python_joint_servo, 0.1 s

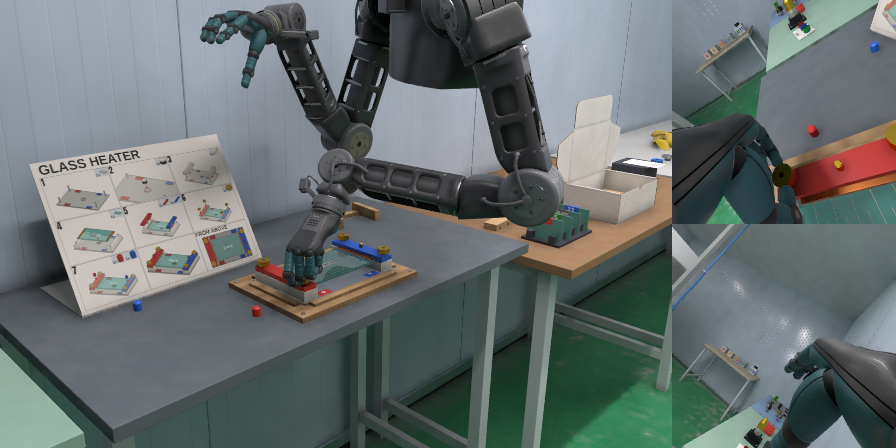R joints 10 6 -27 141 28 -65 -6, 419 42 449, 46 54 -70, 44 54 71, 96, tips 15 -12 123, 21 106 124, 4 106 125, -13 107 122. L joints -20 15 -35 120 -36 -90 82, 317 162 48, 0 -1 -100, -70 -71 0, 14, tips 18 -26 106, 17 -67 108, 6 -44 73, -10 -41 65. Torso joints 525. Base. Camera 528 1296 546, -22 -92 -31, -97 23 0
right.servo_j([0.181, 0.106, -0.476, 2.466, 0.484, -1.126, -0.101])
right.gripper.move(0.096)
right.move_thumb(0.015, -0.012, 0.123)
right.move_index(0.021, 0.106, 0.124)
right.move_middle(0.004, 0.106, 0.125)
right.move_ring(-0.013, 0.107, 0.122)
left.servo_j([-0.352, 0.267, -0.614, 2.099, -0.632, -1.567, 1.425])
left.gripper.move(0.014)
left.move_thumb(0.018, -0.026, 0.106)
left.move_index(0.017, -0.067, 0.108)
left.move_middle(0.006, -0.044, 0.073)
left.move_ring(-0.010, -0.041, 0.065)
torso.move(0.525)
base.move(0.000, 0.000, 0.000)

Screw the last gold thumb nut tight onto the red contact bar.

left.servo_j([-0.348, 0.266, -0.615, 2.098, -0.631, -1.569, 1.420])
left.gripper.move(0.013)
left.move_thumb(0.018, -0.027, 0.107)
left.move_index(0.017, -0.066, 0.107)
left.move_ring(-0.010, -0.041, 0.064)
